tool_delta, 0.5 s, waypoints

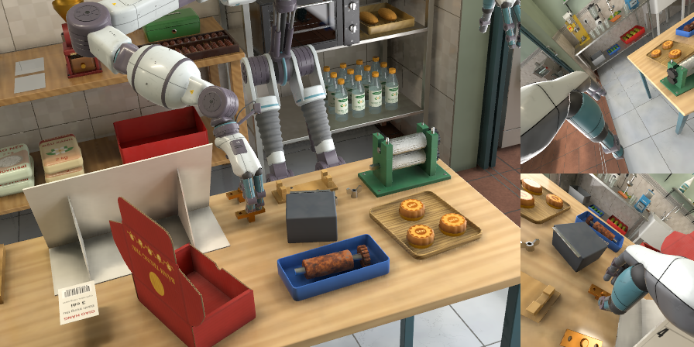R -101 893 1371, 0 100 -1, 34 -1 -94, 40, tips 21 28 153, 30 88 154, 6 88 154. L 611 660 1762, 0 100 0, -32 0 95, 119, tips 21 14 152, 30 -130 154, 6 -130 154. Base. Camera 959, -4 51 86, 100 9 0

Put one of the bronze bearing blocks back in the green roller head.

R500497530501499500489t500506500i500494500m500494500 L500500500 B500500500
